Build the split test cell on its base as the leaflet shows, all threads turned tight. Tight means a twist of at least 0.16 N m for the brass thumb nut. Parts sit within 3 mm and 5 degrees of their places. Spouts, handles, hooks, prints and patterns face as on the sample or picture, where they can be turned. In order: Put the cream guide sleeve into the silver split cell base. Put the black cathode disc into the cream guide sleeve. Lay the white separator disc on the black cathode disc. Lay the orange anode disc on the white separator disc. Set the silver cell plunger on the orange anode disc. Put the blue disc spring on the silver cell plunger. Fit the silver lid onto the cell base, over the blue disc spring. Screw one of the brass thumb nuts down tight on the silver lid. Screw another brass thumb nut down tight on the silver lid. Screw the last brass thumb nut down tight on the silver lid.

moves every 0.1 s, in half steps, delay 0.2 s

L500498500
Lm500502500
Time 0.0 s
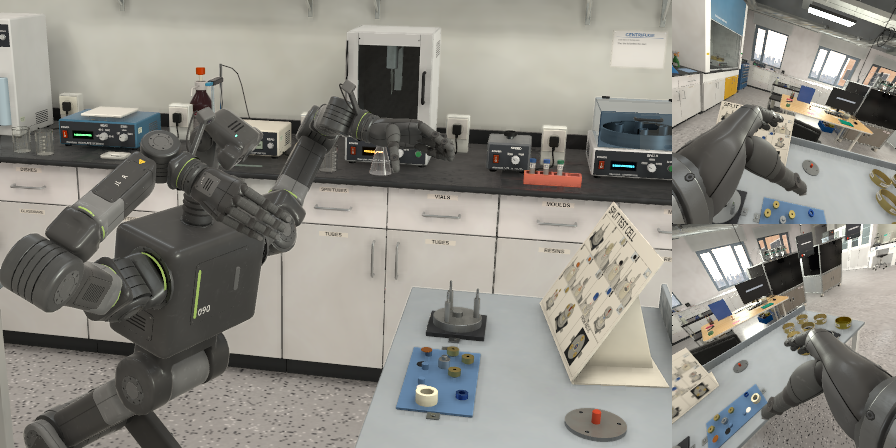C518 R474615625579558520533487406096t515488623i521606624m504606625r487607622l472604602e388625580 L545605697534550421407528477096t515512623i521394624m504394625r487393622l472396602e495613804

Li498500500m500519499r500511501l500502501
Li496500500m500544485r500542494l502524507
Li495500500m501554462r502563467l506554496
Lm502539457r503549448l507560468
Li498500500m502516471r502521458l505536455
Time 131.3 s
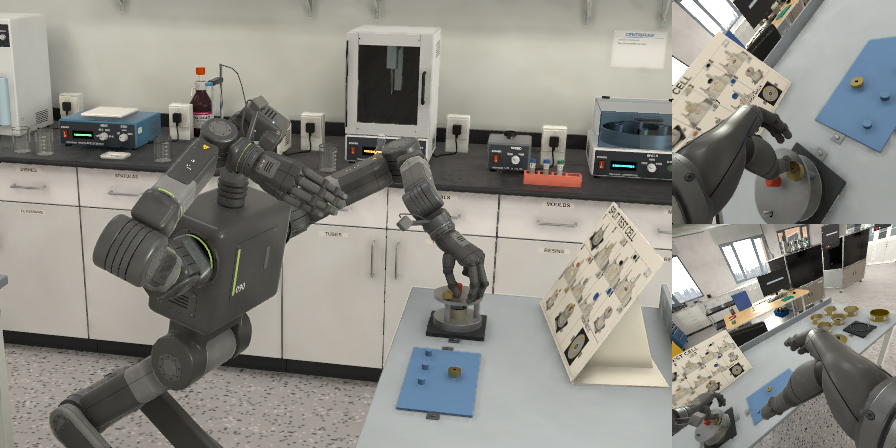C518 R497615660576558529543488411096t515488623i521606624m504606625r487607622l472604602e416624607 L569683707507600494423509564017t513466622i524434625m507433625r490458557l479459552e546631805

L520498542t501508502
L542500524t498506501e493506520
L549502493t495503501
L540500465t494497500
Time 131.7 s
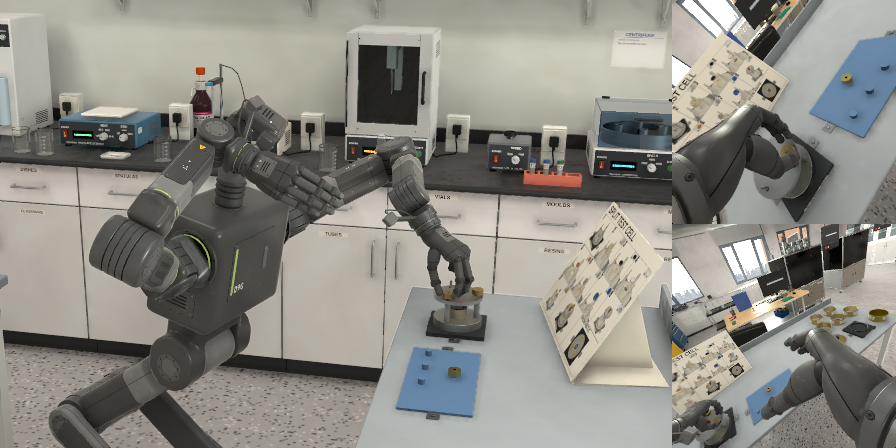C518 R495614661576558529543487411096t515488623i521606624m504606625r487607622l472604602e416624607 L566682714507600494423509563028t523477624i524434625m507433625r490458557l479459552e544633812

L513500451t497492499
L481498451t502489499
L455498473t506492499
L442494499t513494500
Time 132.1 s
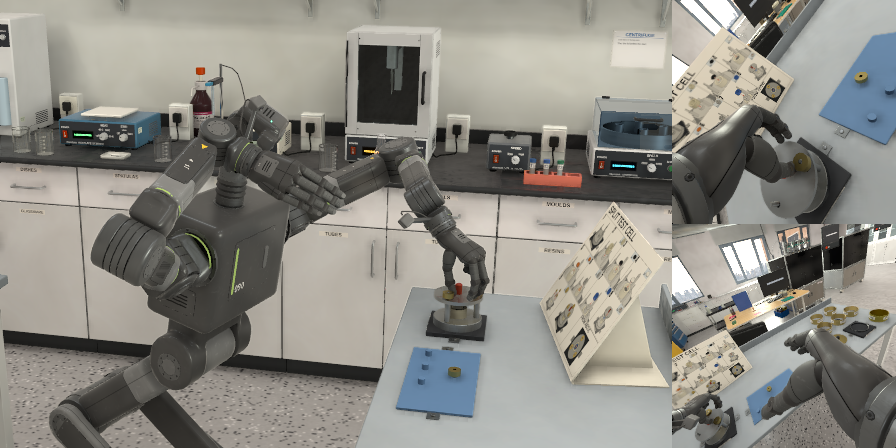C518 R496615661576558529543487411096t515488623i521606624m504606625r487607622l472604602e416624607 L573683709507600495423509563031t508479624i524434625m507433625r490458557l479459552e546631806

L452494525502500503500t515502501
L474498543507500508500t511511503
L492492539509500511500t506516504e489496520
L500486528509500511500t499519505e491488508
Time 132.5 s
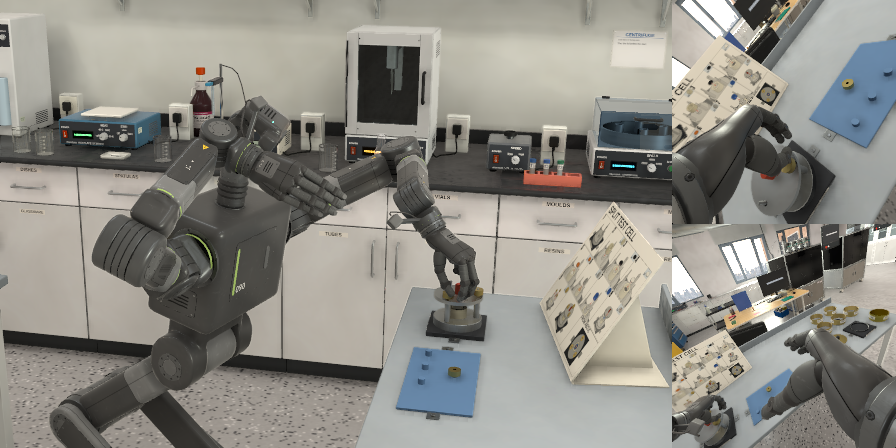C518 R496615660576558529543487411096t515488623i521606624m504606625r487607622l472604602e415624607 L565681710506600495424508564011t520460620i524434625m507433625r490458557l479459552e545631808

L514486524505500509500t497511502
L521498529t494501501i500499500m500499500r500500503l500501502
L514512529t494497500r500500504
L495518515i500499500r500500504l501503503
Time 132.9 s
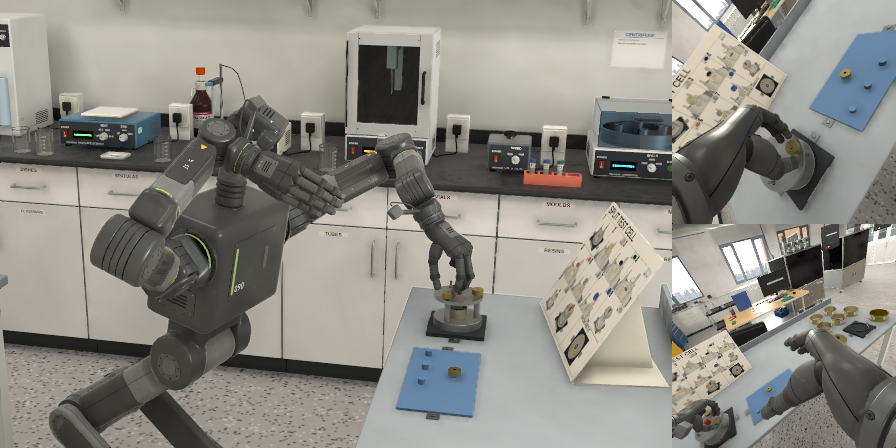C518 R496615660576558529543487411096t515488623i521606624m504606625r487607622l472604602e416624607 L566680716500600499423500564030t521478624i524434625m507433625r490458558l478459553e543631812

L465514476t498498500l501502503
L448506442r500500502l501501503
L461500437r500500502e516470440
L494498462
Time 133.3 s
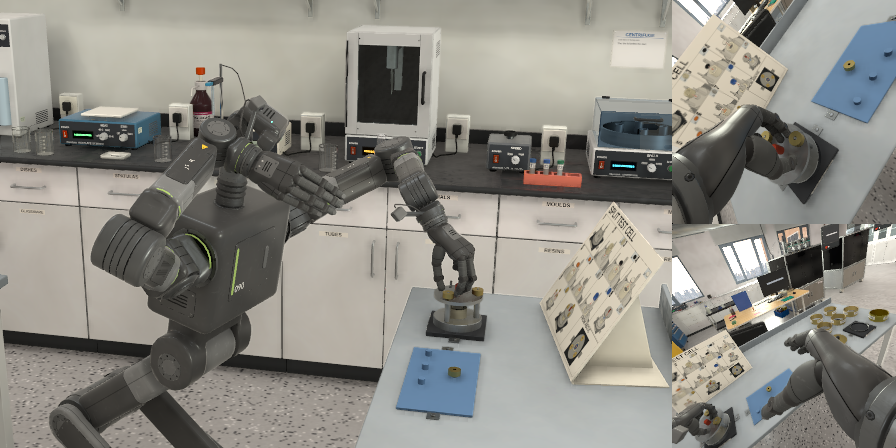C518 R496615661576558529543487411096t515488623i521606624m504606625r487607622l472604602e416624607 L564683716500600499423500564029t516475624i524429626m507432625r490458562l479462556e544631809

L534496515r500501501l500500501
L553498555r500501501l500500501
L536498562
L501498538r500501501l500499501
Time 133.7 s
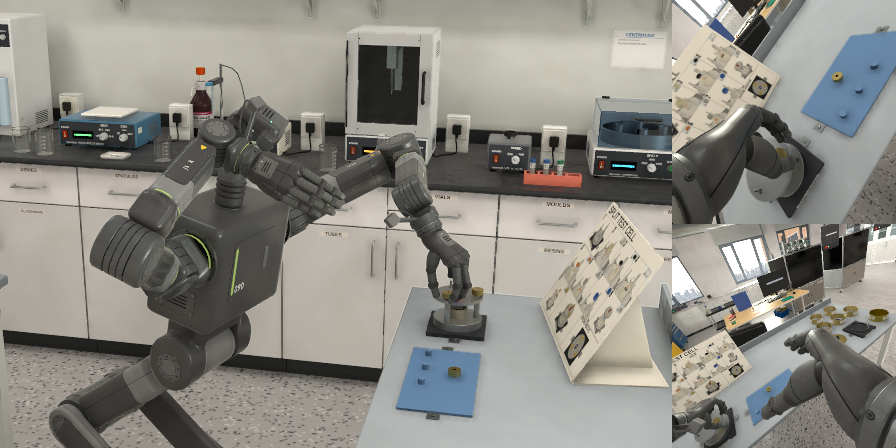C518 R496615660576558529543487411096t515488623i521606624m504606625r487607622l472604602e416624607 L565683712500600500423500564028t516475625i524432625m507432625r490458564l479462558e545631809

L459498485
L442498443r500501501e513468446
L460498438
L494498462
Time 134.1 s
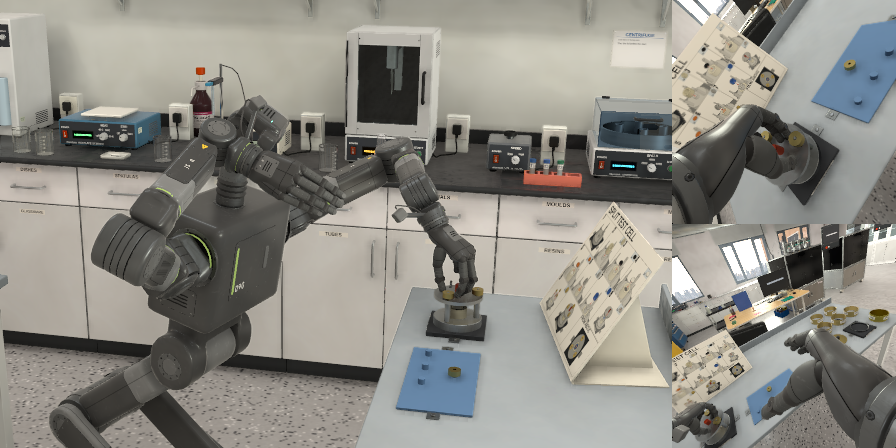C518 R496615661576558529543487411096t515488623i521606624m504606625r487607622l472604602e416624607 L564683716500600499423500564029t515475625i524429626m507432625r490459565l479461559e545631809

L520496502
L525498532t500496500i500503500m500503500
L516500535t500494500i500505500m500505500
L503500521t500499500i500505500m500505500
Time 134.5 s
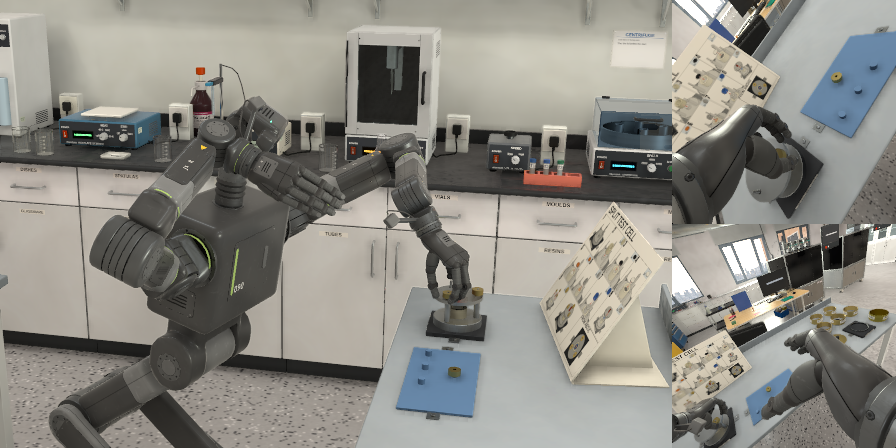C518 R496615660576558529543487411096t515488623i521606624m504606625r487607622l472604602e416624606 L563683710500600500423500564027t515474625i524432625m507432625r490460566l479461559e545630807

L497500506i500505500m500505500
Li500501500m500503500
Lt500486496i499507498m499506497r500500499l500500499
Lt502473490i498512495m499511494r500500497l500500497
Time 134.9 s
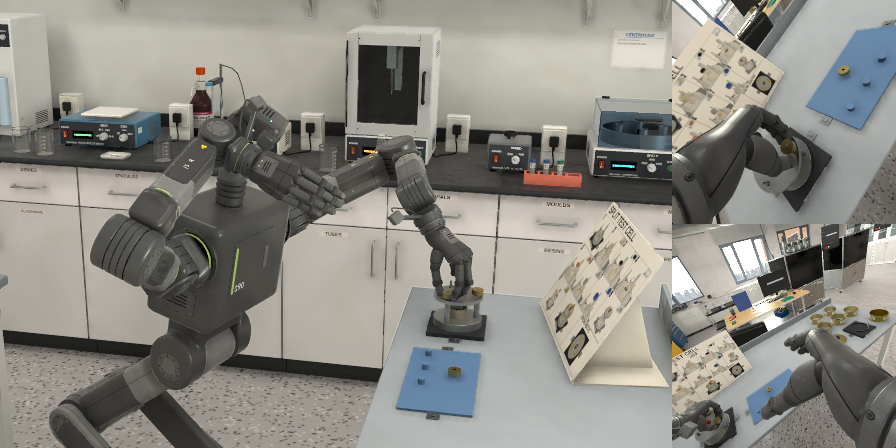C518 R496615660576558529543487411096t515488623i521606624m504606625r487607622l472604602e415624607 L565683714500600499423500564021t516473625i524437626m507437626r490460566l479461559e545631809

Lt504465485i497517493m499516492l501500497
Lt503474490i497513495m499512494r500500497
L498496501500502500500t502478492i498512496m499511495r500500497l501499498
L499496503500516500500i498512496l500500498
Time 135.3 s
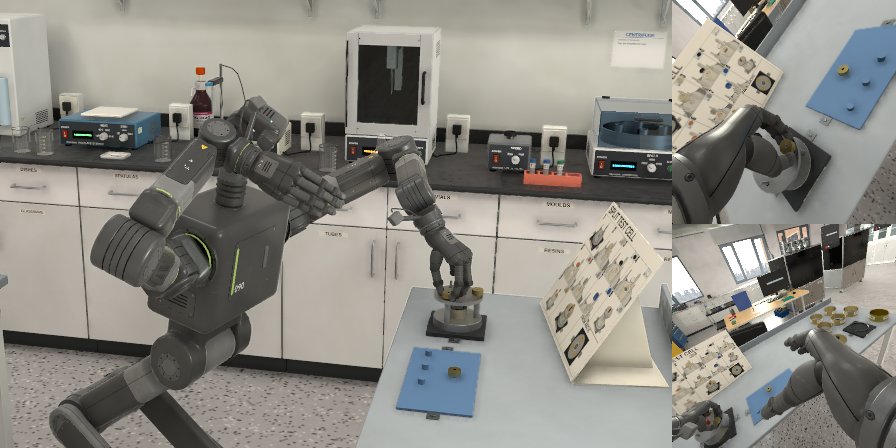C518 R496615660576558529543487411096t515488623i521606624m504606625r487607622l472604602e415624607 L564684714500600500423500564016t515469624i524438625m506438625r490460563l479461557e545631809

L499496503500532500500r500500497l500500498
L499496503500542500500t502477492l500500498
L498498501499544498500t502474490i497514495m500512495r500499497l500499498
L498498501499544498500t501471488i497516494m500513494l500499498e496510514
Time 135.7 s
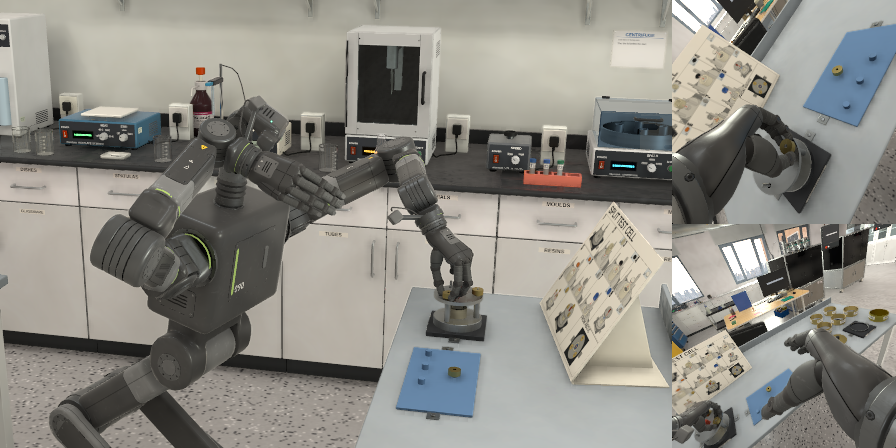C518 R496615660576558529543487411096t515488623i521606624m504606625r487607622l472604602e415624607 L564684714500600500432500574016t517469624i524438625m505438624r490460560l479460554e544634812

L498496501500546500500t500468486i497519493m500514494
L498496501500546500500t498469486r499499499l500499499
L497498499500544500500m501513494l500499499
L497498499499534498500t496469486r500499499
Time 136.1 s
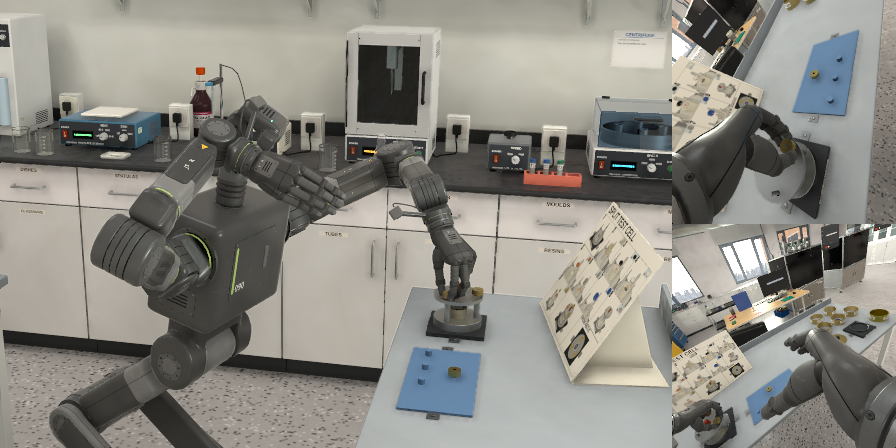C518 R496615660576558529543487411096t515488623i521606624m504606625r487607622l472604602e415624607 L565684714500600500457500590015t520468624i524437626m505440624r490459557l478459552e544636814

L497496499500524500500
L497496499500518500500
L497498499500516500500t494469486r500499499
L496498500500516500500
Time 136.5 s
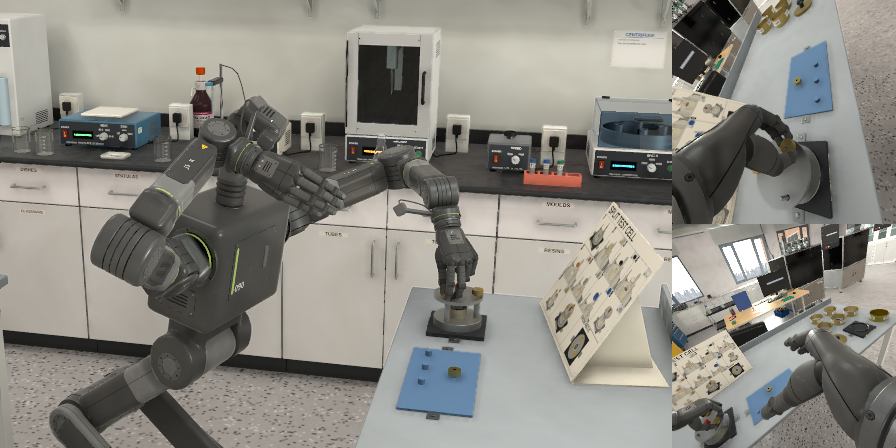C518 R496615660576558529543487411096t515488623i521606624m504606625r487607622l472604602e415624607 L565683714500600500476500597015t521468624i524437626m506440624r490458556l478458551e545639814

L498498501500498500500
Lt493469486m500512494
hold
hold
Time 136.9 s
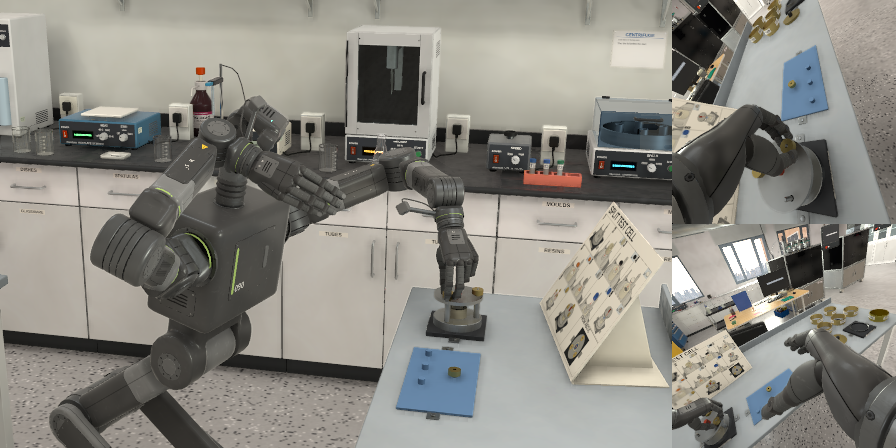C518 R496615660576558529543487411096t515488623i521606624m504606625r487607622l472604602e415624607 L565684714500600499480500598015t520468624i524437626m506440624r490457556l478458551e545639814

Lt492469486
L497498499500500500500t497477491i497514495m500510496
L497498499500492500500t497492498i499505499m500503499
L497498499500480500500t500501500i500499500m500499500
L498498501500460500500t500501500i500499500
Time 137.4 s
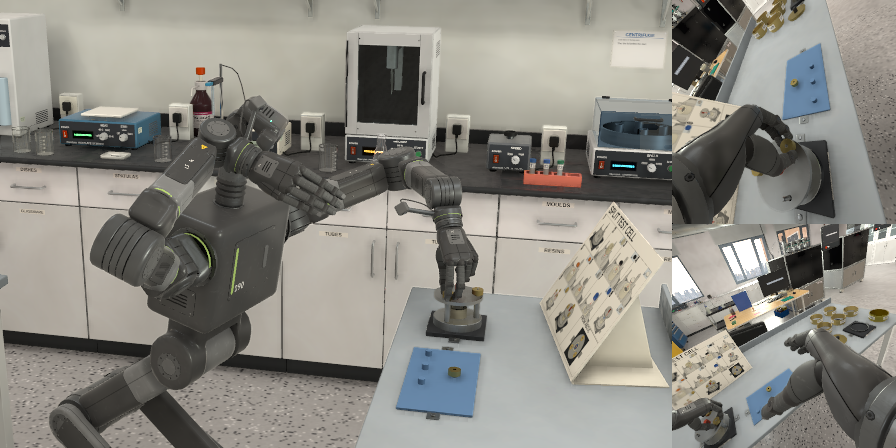C518 R496615660576558529543487411096t515488623i521606624m504606625r487607622l472604602e415624606 L565684714500600499478501597015t520469624i524437626m505440625r490457556l478458551e545639814

L498498501500444500500t500501500i500498500m500498500
L497498499500434500500t500501500i500498500m500498500e496468486
L497496499500432500500t496495499i499504499m501501500r500502510l501503509
L496496500502442499500t497482495i498511497m501508497r500502508l501502507
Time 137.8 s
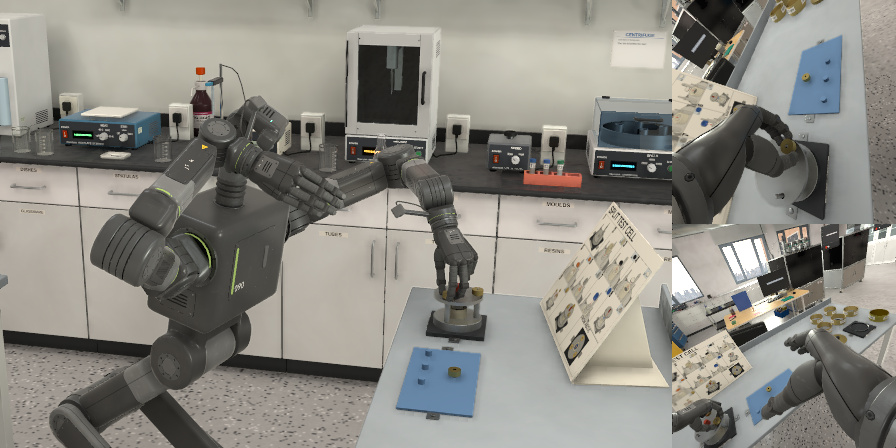C518 R496615660576558529543487411096t515488623i521606624m504606625r487607622l472604602e415624606 L565684714500600499451500587021t520472624i524435626m505437625r490457556l478458551e544635813

L496496500502458499500t500470489i497516495m500514494r500500503l500500503
L498496501500478500500t503466485i497518494m499517492r500500497l501500498
L498496501500492500500r500500497l501499498
Lt504467485r500500497l501499498
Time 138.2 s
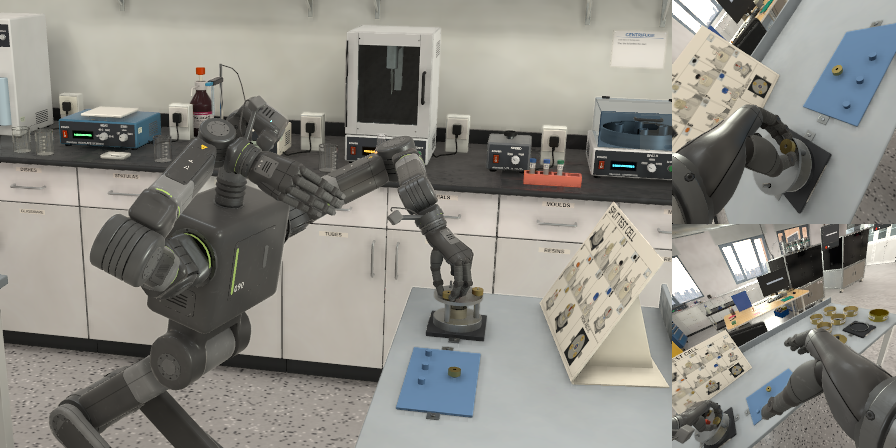C518 R496615660576558529543487411096t515488623i521606624m504606625r487607622l472604602e415624607 L564684714500600500424500565017t516469624i524438625m506438625r490459562l479460557e545631809

Li497517493l500500498
Lr500499497l500500498
hold
L499496503500502500500t505467485r499499498l500499498
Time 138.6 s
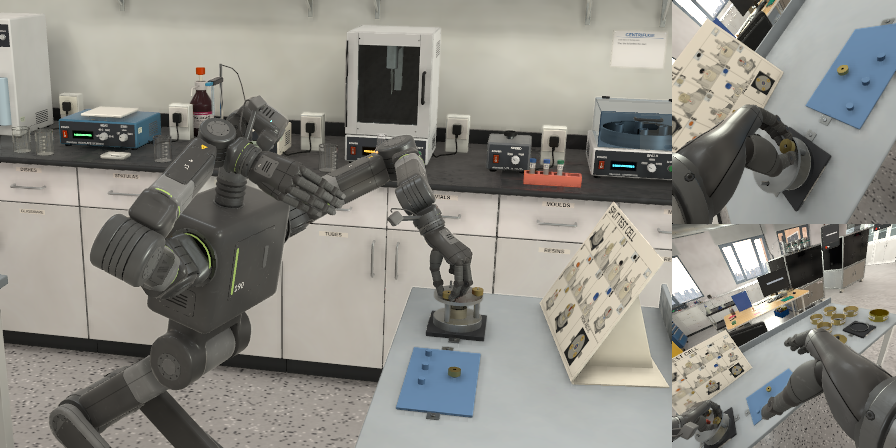C518 R496615660576558529543487411096t515488623i521606624m504606625r487607622l472604602e415624607 L564683714500600500423500564016t516469624i524438625m505438625r491459558l479460553e545631809

L499496503500516500500
L499496503500530500500
L499496503500538500500
L498496501499540498500e496512514
L498496501499542498500
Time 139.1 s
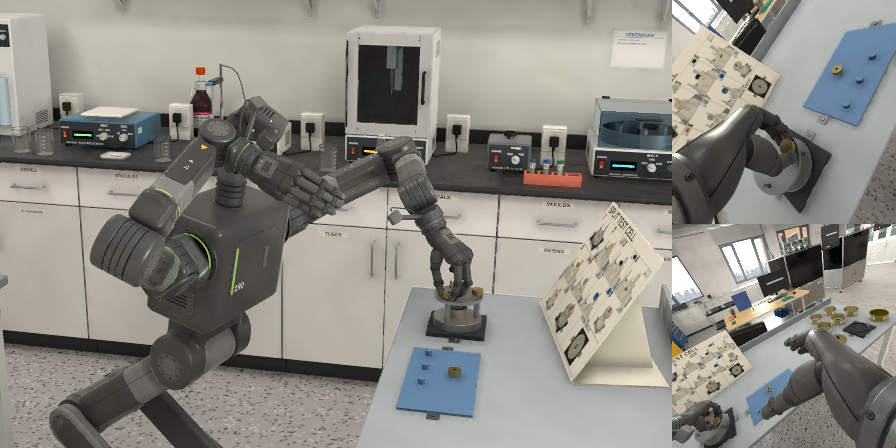C518 R496615660576558529543487411096t515488623i521606624m504606625r487607622l472604602e415624607 L564683714500600500432500574015t519468624i524437625m505439625r490458557l478459552e544633812

L497496499500542500500t500468485i497518493r500499499l500499499
L497496499500542500500
L497496499500542500500t497469486
L497496499500542500500
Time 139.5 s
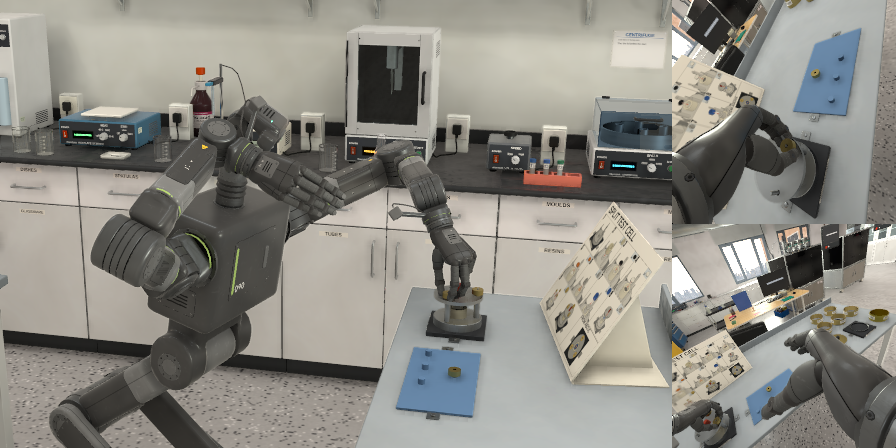C518 R496615660576558529543487411096t515488623i521606624m504606625r487607622l472604602e416624607 L565684714500600500455500589014t523467624i523437625m505440624r490458556l478458551e544636814

L497496499500540500500t494469486m501513494
L496496500500528500500
hold
Lt491469486i498519493m500511494
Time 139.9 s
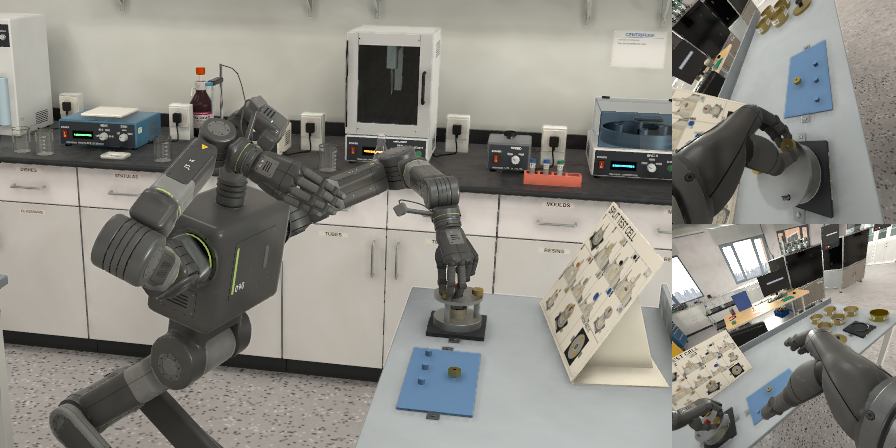C518 R496615660576558529543487411096t515488623i521606624m504606625r487607622l472604602e416624607 L565684714501600500480500598013t525467624i523437625m505442624r490457556l478458551e545639814

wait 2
Lt495484495i498510497m500506498
L494494501t501500500i499500500m500501500
Lt500501500i500499500m500499500
L493494500t500501500i500499500m500499500e497488499
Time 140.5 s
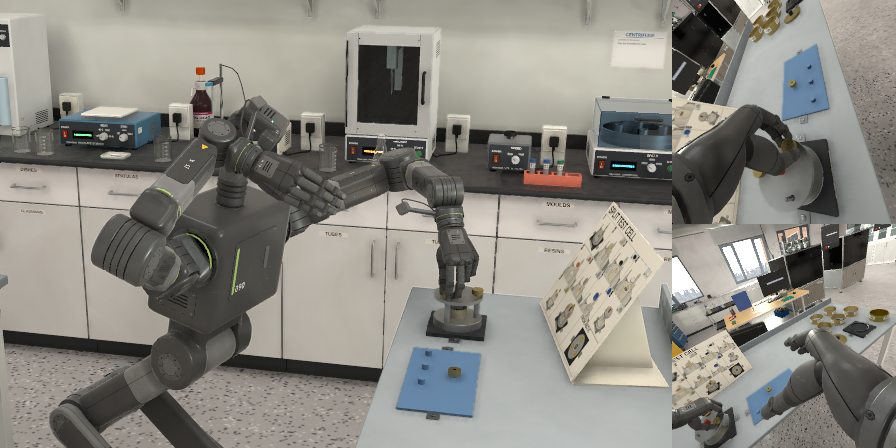C518 R496615660576558529543487411096t515488623i521606624m504606625r487607622l472604602e415624607 L565683714501600500482500598015t526468624i523436626m506441625r490457556l478458551e545639814

Lt499502499i500499499m500498499e499492498
Lt499502500i500498500m500498499
L497498502t499503500i500497500m500498499
Lt500502500i500499500
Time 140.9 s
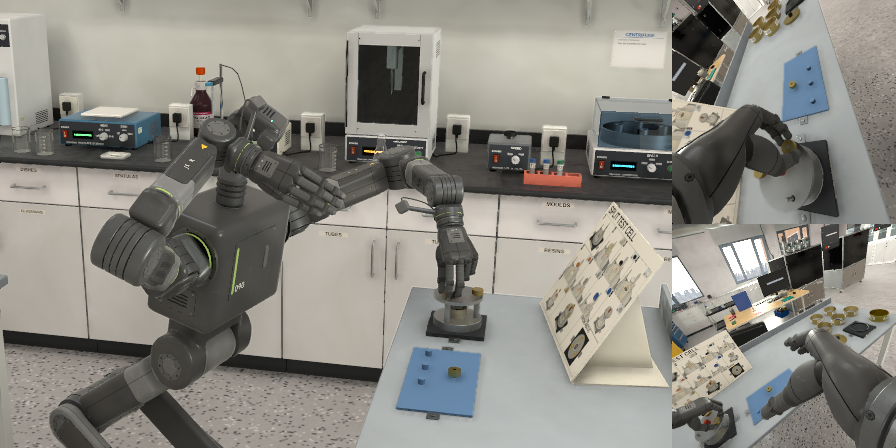C518 R496615660576558529543487411096t515488623i521606624m504606625r487607622l472604602e415624607 L564683714500600500483500598020t526471623i523434625m505437625r490457556l478458551e545638814

hold
Lm501500499
L498496501
L498486501
L497476499t489502501m500496501r500502507l501502506
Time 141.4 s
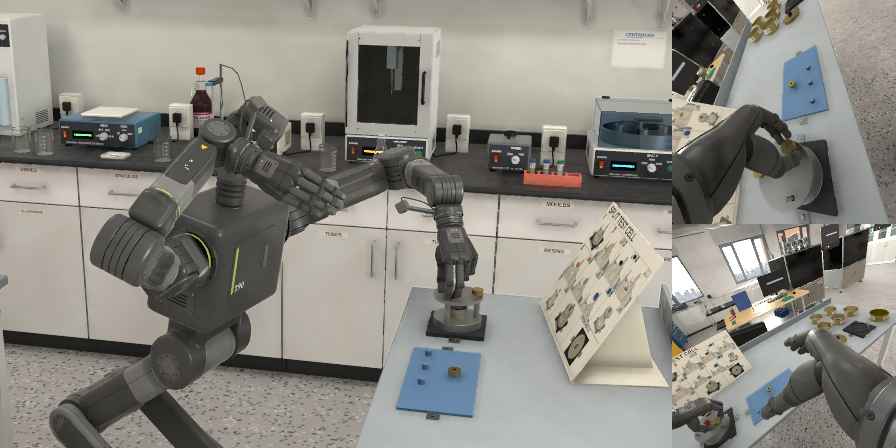C518 R496615660576558529543487411096t515488623i521606624m504606625r487607622l472604602e415624606 L565683714500600500483500598024t526472623i523433625m506435624r490457556l478458551e545638814

L497468495500498500500m500496502
L495470484500492500500m500497502
L494470462500484500500t498500500m500500501r500500502
L495474438500474500500r500500502l500500502
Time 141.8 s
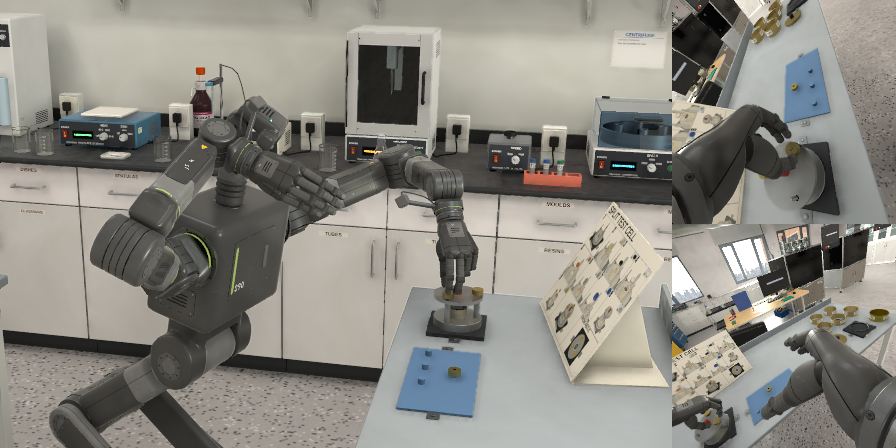C518 R496615660576558529543487411096t515488623i521606624m504606625r487607622l472604602e415624607 L564678713500600500481500598028t515474624i523433625m506431625r490459562l479460557e545636812

L494486418500466500500r500500502e512450424
L493504407500460500500r500500502
L491520404499456498500r500500502l500501501
L491530404499456498500
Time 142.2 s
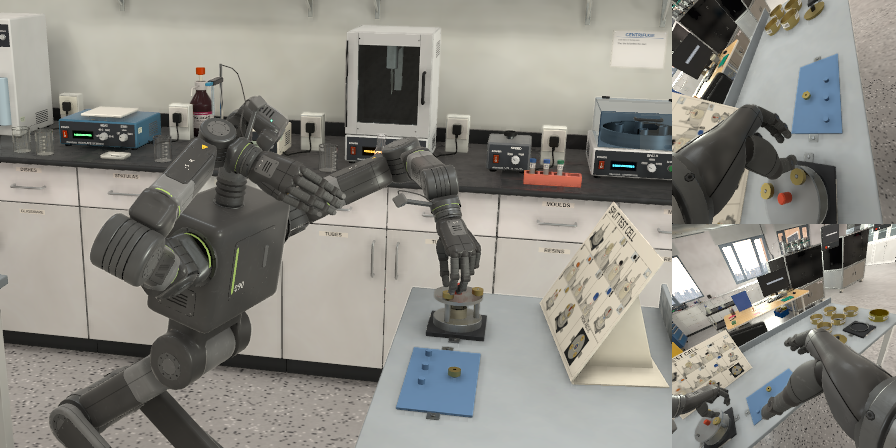C518 R496615660576558529543487411096t515488623i521606624m504606625r487607622l472604602e415624607 L564676699500600501461499592027t515474624i523433625m506432626r490459565l478460558e547628799

L490538407499456498500
L491540408500456500500e497480382
L492538406498456501500e490486374
L492538406497456499500
